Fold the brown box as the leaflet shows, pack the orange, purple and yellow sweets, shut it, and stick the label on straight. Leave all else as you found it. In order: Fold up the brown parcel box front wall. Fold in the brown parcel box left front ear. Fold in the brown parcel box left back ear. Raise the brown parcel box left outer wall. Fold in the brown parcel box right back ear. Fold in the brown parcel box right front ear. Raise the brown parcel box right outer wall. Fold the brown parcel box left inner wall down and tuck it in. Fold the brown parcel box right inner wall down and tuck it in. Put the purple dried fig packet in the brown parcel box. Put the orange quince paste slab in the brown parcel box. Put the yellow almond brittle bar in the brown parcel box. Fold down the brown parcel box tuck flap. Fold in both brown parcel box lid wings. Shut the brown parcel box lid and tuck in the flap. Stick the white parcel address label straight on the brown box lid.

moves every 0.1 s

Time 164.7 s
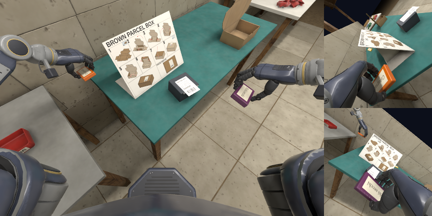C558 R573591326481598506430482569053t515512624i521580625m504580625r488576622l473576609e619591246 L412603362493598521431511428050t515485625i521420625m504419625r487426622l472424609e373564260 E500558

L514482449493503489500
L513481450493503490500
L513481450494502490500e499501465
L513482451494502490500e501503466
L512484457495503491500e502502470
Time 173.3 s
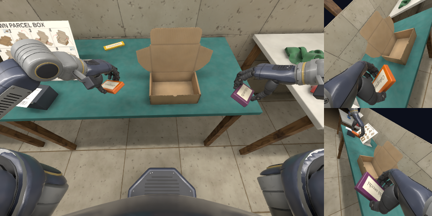C558 R573591326481598506430482569053t514512624i520580625m504580625r487576622l473576609e619591247 L451598340495599510451506413050t514485624i521420626m504419626r487426622l472424609e376567270 E500558

L550508522503487509500e536474577
L549508523503486510500
L549508522502486510500
L549509522502486510500
L548509523503486510500e573489548
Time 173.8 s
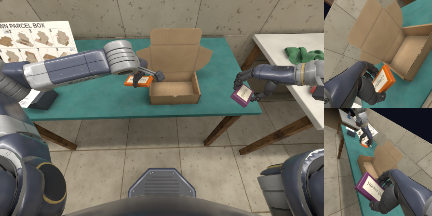C558 R573592326481598506430483569053t514512624i520580625m504580625r487576622l473576609e618591246 L477603352475596509473502404050t514485624i521419626m504419626r487426622l472424609e404558308 E500558

L548509522503486509500e577486537
L548508522502487509500e580492527
L548508522502487510500t502480496e579499517
L544514520502488509500e576507508
L539518517502491506500e565512501
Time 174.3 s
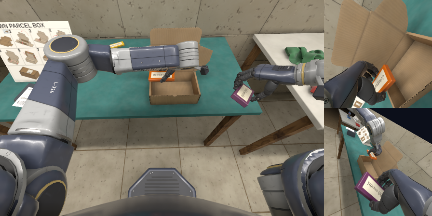C558 R573592326481598506430482569053t514512624i520580625m504580625r487576622l473576609e618591246 L502609365456590504498503400050t515485624i521419626m504419626r487426622l472424609e446555321 E500558

L530524514501495504500e551514496
L522531510501498502500e535521494
L514534507
Rt501521497i501488499r501499500 L508537504
L503537502
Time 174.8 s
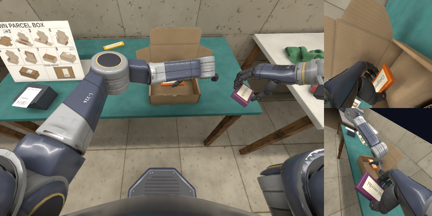C558 R573591326481598506430482569053t514512624i520580625m504580625r487576622l473576609e618591246 L513623370452588503503505400050t515485624i521419626m504419626r487426622l472424609e465565318 E500558

L501536500500500499500
L499530499
L499523499
L499515499
L499511499t501482497i499512499
